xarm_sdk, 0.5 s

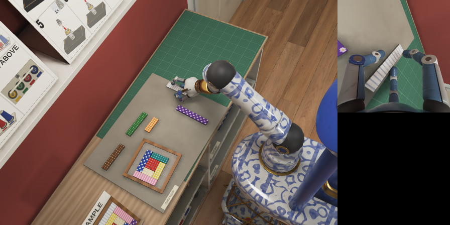R 601 -147 33, 78 -2 -62, 28 -88 38, 46, tips 0 -31 147, 27 16 146, -27 15 146. Base. Camera 60 632 1447, 31 -39 -86, -87 -49 -9
arm.set_servo_cartesian([600.6, -146.7, 33.2, 148.5, -42.9, 40.5])
arm.set_gripper_position(275)
arm.move_thumb(0.0, -30.9, 146.6)
arm.move_index(27.1, 15.6, 146.2)
arm.move_middle(-26.7, 15.2, 146.1)
base.move(0.0, 0.0, 0.0)

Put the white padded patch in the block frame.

arm.set_servo_cartesian([600.8, -147.1, 28.0, 149.3, -43.4, 39.9])
arm.set_gripper_position(182)
arm.move_thumb(0.0, -23.5, 146.5)
arm.move_index(20.1, 11.9, 146.3)
arm.move_middle(-20.7, 11.7, 146.1)
